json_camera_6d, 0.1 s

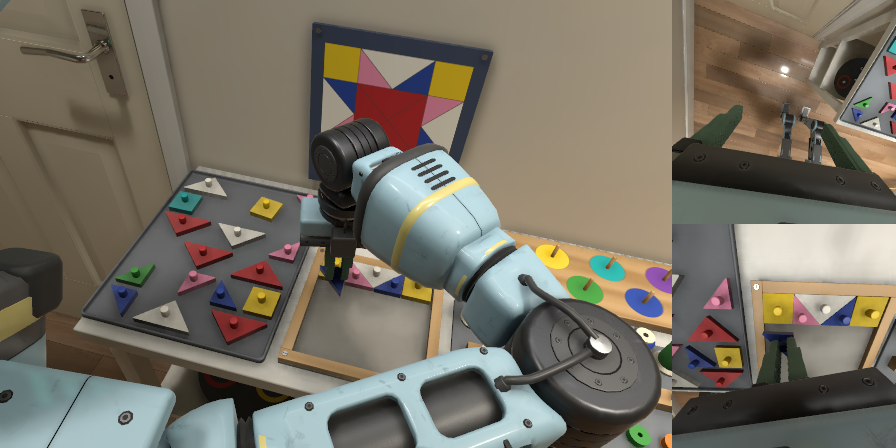R 2 68 670, -7 71 70, 100 4 6, 10. L -562 -118 552, -6 71 70, 99 14 -6, 110. Camera 579, 6 -71 -70
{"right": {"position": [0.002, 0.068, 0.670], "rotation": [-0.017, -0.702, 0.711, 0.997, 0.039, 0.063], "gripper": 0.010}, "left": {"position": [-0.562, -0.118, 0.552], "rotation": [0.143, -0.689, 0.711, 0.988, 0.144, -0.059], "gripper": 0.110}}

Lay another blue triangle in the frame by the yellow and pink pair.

{"right": {"position": [0.002, 0.072, 0.674], "rotation": [-0.017, -0.703, 0.711, 0.997, 0.039, 0.063], "gripper": 0.000}, "left": {"position": [-0.561, -0.118, 0.552], "rotation": [0.145, -0.689, 0.710, 0.988, 0.146, -0.060], "gripper": 0.110}}
